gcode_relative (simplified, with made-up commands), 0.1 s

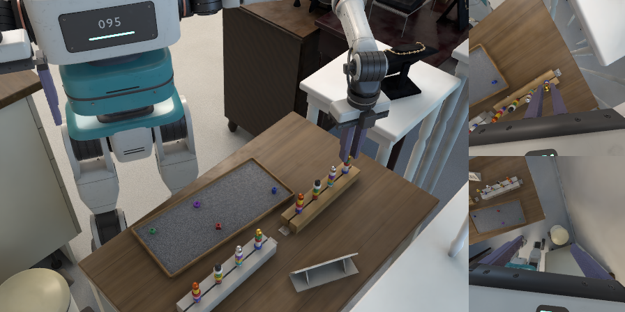R 426 -200 384, 0 0 -100, 0 -100 0, 128. L 424 490 96, 0 0 -100, -5 100 0, 19. Camera 1153 -36 966, -66 21 -72, 30 95 0

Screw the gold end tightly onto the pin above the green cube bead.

T2 G91 G1 X-0.9 Y-0.2 Z5.7
